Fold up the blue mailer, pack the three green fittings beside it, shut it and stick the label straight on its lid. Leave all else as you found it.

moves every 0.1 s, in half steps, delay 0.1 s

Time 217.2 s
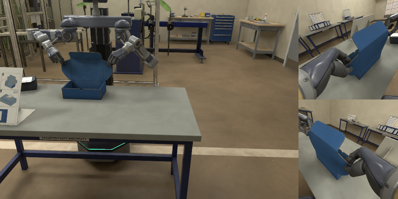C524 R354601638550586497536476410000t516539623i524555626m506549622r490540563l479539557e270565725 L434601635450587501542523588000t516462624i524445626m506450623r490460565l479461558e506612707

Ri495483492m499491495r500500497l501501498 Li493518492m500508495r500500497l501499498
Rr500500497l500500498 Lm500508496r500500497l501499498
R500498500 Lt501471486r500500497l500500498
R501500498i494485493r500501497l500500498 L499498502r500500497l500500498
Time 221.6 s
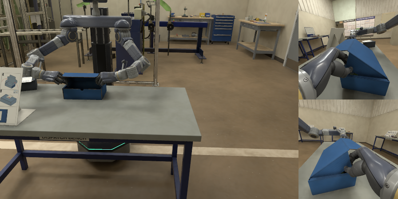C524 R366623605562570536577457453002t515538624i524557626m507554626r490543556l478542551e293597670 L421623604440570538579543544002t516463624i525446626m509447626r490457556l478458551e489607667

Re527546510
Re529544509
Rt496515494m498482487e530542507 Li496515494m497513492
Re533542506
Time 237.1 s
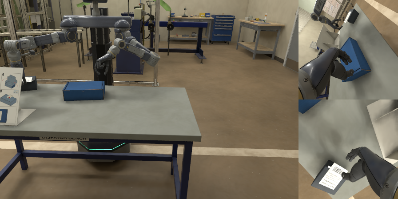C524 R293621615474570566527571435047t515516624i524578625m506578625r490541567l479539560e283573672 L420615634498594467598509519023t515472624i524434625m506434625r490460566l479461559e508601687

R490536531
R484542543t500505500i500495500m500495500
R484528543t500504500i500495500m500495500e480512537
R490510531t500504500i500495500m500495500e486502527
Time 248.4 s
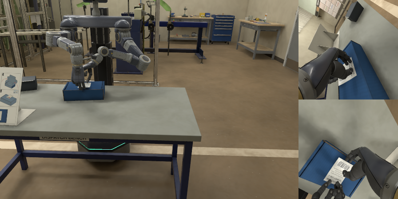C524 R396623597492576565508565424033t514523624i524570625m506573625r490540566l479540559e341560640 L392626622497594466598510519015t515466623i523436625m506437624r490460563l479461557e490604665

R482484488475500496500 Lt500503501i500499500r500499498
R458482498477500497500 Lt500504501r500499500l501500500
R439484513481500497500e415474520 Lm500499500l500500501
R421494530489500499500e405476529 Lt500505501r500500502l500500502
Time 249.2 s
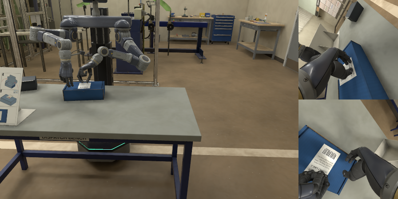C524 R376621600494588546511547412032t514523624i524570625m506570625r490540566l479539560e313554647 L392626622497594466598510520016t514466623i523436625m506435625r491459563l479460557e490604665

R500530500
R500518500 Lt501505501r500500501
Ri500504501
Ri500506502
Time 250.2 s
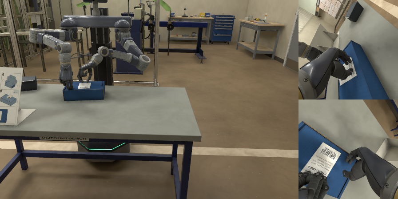C524 R376626600495589546511546412028t515523624i523566625m506567624r490540566l479539560e313556647 L393626622497594466598510519017t515467623i523435625m506435625r491459565l479461558e490604665

Ri501511502m501507502 L507508461t500503501
Ri501512502 L506508458t500502501e501486489
Rm501508503 L506508458r499500499e497488489
Ri501513502 L508508459l500500499e496492491
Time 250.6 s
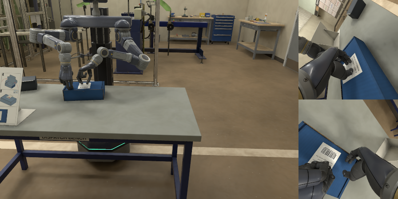C524 R376626600494589546511546412029t515523624i523567625m506568625r490540566l479539560e313556647 L393626615498594467598509519018t516468623i523435625m506435625r491459565l479461558e489601663

Ri501513502 L506510458t499506501i501499500m500499500r500500502l500500502
Ri501513502 L506510458t498508502r500500502
Ri501514502 L508508459t498508502
Ri501515502m500508503 L508508459t499508502i500499501
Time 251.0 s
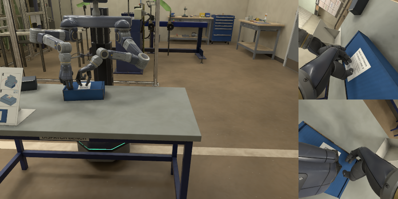C524 R376625600494589546511546412030t515523624i523567625m507569625r490540566l479539560e313556647 L394627607498594467598509519019t516469623i524435625m506434625r490460566l478461559e488599661

Rm500508502 L506508458
L506508463t500506501
Ri502516501 L506508476t500505501
L503508490
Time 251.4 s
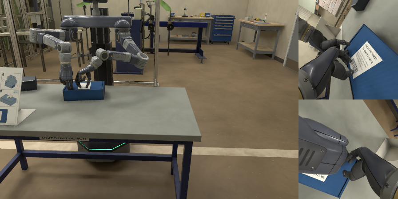C524 R376625601494589546511546412030t515523624i523568625m506570625r490540566l479539560e313556647 L396627599498594467598509519024t514473624i524434626m506434625r490459566l478461560e486598658

hold
Ri502516502
R496510503t500495500i502522501m500513502 L504506497t500508501i500496500m500496501
R495492504t500487501i502532499m500524501 L505488498t500518500i500488500m500487501
R489472512t501486500i502537497m500528500e489480508 L514466507t501528499i500482500m500481500
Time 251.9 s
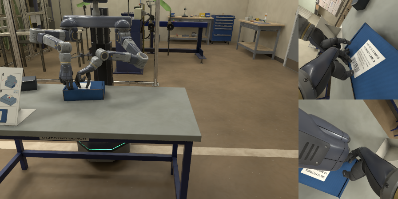C524 R376625601494589546511546412033t514523624i523570625m506571625r490540566l479539560e313556647 L396627598498594467598509519026t514474625i524433626m506433625r490459566l478461560e485598658

R469462542i502531495m500523498e459470526 L535450537t501518499
R448454577t500495500m500503499e432462548 L560450570t500504499e560492541
R436450595i499488502m500491500e422462563 L573452589t500496500e569496557
R434452599i498480504m500488500e422472570 L577454590t500495500e566498564
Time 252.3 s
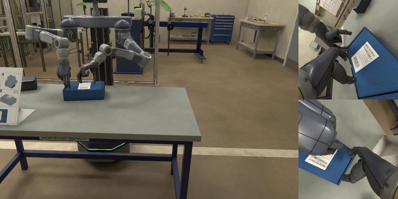C524 R369618609494588546511547412079t515509624i526607621m506599625r490540566l479539560e304550653 L403618604498594467598509520067t515497624i524416626m506415625r490459566l478461560e493596662

R436454595503500499500i498482503m500492500e422510570 L576456588e558500569
R435456592i499491501m500496500e426532572 L576456583e555496572
R432456591e431532579 L576456583e550494576
R436458586 L572460581e543496577
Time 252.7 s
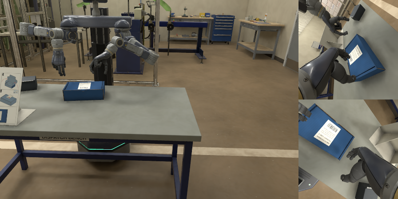C524 R355608629495588546511547412064t515508625i523587625m506586625r490540566l479539560e286550669 L420608623497594466598510519063t515492624i524415626m506414625r490459566l478461560e507596678

R461472556 L544476553
R487490520 L517492520
R500500500
hold
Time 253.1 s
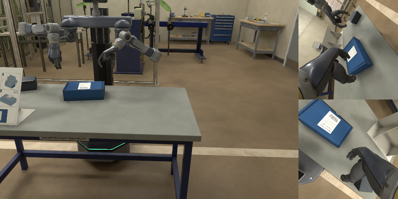C524 R346602642495588546511547412063t515508625i523585625m506586625r490540566l479539560e278551681 L429603635498594466598509519063t515492624i524415626m506414625r490459566l478461560e512595689

hold
hold
L502498505
R500498504 L502498505
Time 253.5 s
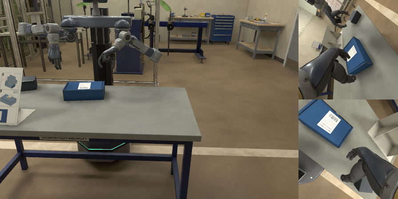C524 R346602641495588547511548413063t515508625i523585625m506586625r490540566l479539560e278551681 L429603634498594467598509519063t515492624i524415626m506414625r490459566l478461560e512595689

hold
hold
hold
hold
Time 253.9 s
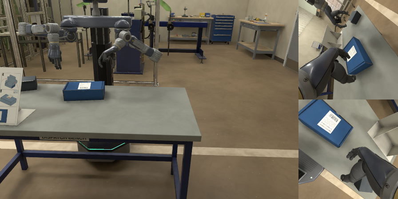C524 R346602641494588547511548413063t515508625i523585625m506586625r490540566l479539560e278551681 L430603635498594467598509519063t515492624i524415626m506414625r490459566l478461560e513595689

hold
hold
hold
hold
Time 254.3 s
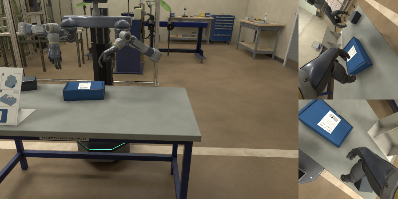C524 R346602641494588547511548413063t515508625i523585625m506586625r490540566l479539560e278551681 L430603635498594467598509519063t515492624i524415626m506414625r490459566l478461560e513595689

done
